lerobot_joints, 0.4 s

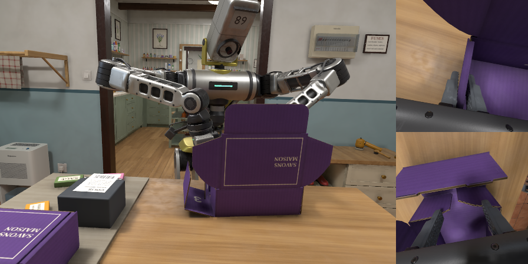R joints 98 41 -107 100 -78 68 -32, 450 -129 87, -1 22 -98, -100 4 2, 66. L joints 104 22 -128 105 -124 57 -90, 513 101 44, 55 4 -84, -12 -98 -13, 14. Torso joints 387. Base. Camera 1132 -299 355, -96 19 -21, 19 98 3
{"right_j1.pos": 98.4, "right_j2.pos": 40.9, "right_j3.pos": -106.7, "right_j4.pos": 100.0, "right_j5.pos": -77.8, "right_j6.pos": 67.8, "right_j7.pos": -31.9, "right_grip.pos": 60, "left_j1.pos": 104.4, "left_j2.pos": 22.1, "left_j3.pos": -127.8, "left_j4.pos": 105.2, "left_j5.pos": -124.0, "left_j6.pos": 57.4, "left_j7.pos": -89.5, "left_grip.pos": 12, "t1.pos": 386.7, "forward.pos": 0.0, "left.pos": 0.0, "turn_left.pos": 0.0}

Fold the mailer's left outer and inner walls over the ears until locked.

{"right_j1.pos": 97.6, "right_j2.pos": 40.6, "right_j3.pos": -107.3, "right_j4.pos": 99.8, "right_j5.pos": -78.6, "right_j6.pos": 67.1, "right_j7.pos": -31.9, "right_grip.pos": 61, "left_j1.pos": 99.8, "left_j2.pos": 21.2, "left_j3.pos": -126.1, "left_j4.pos": 103.2, "left_j5.pos": -127.5, "left_j6.pos": 60.5, "left_j7.pos": -89.0, "left_grip.pos": 22, "t1.pos": 388.0, "forward.pos": 0.0, "left.pos": -0.1, "turn_left.pos": 0.0}
